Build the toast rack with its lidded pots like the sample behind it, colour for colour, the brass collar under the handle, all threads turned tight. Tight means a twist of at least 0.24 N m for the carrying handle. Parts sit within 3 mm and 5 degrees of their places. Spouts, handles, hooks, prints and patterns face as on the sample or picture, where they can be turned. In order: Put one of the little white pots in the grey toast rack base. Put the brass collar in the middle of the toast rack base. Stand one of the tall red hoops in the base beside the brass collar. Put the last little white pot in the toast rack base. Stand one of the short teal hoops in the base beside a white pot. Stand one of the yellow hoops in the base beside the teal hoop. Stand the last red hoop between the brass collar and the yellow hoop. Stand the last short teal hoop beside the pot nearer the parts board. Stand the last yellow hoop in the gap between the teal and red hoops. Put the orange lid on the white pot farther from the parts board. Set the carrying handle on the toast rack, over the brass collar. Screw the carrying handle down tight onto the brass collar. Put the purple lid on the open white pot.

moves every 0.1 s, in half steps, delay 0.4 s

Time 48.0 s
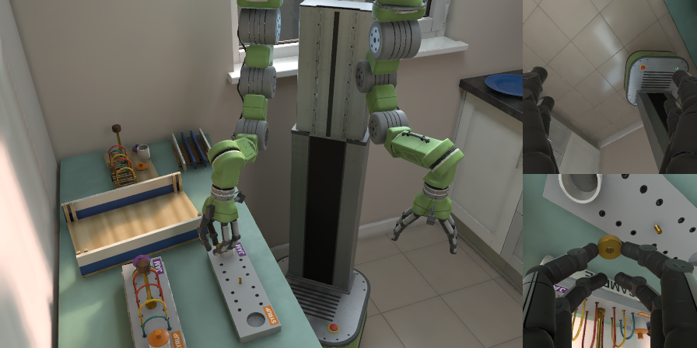C533 R469714486486597480582500443022t518481646i518519647m482513644r482489644e490674572 L603710491500600500407500538126t518574647i518426647m482426647r482574647e590665565

R508526493
R500508500
R498500504497500499500
hold
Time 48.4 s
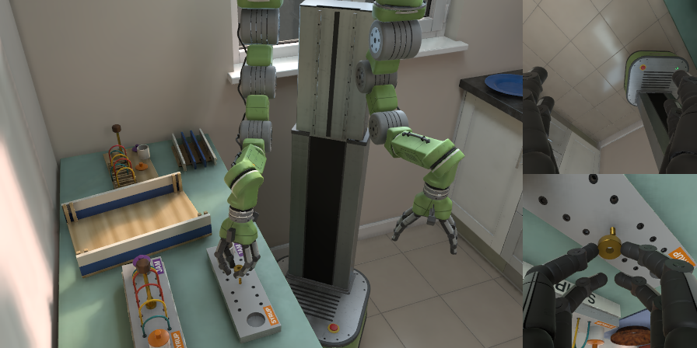C533 R478723475489597479589500455022t518481646i518519647m482513644r482489644e492671565 L603710491500600500407500538126t518574647i518426647m482426647r482574647e590665566

hold
R498498501
hold
R497500502
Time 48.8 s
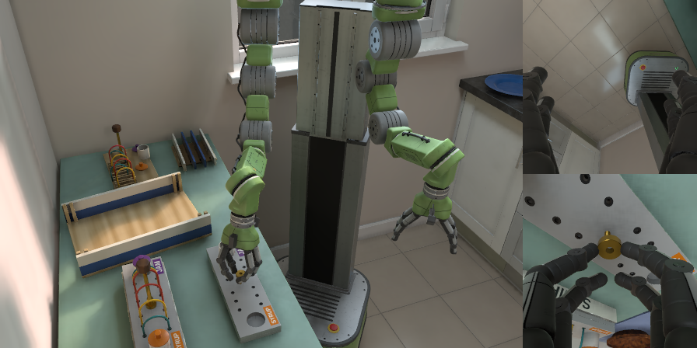C533 R479724475490597478590499456022t518481646i518519647m482513644r482489644e492671566 L603710491500600500407500538126t518574647i518426647m482426647r482574647e590665566

R495506503
R494510501
R497508502
R499504503
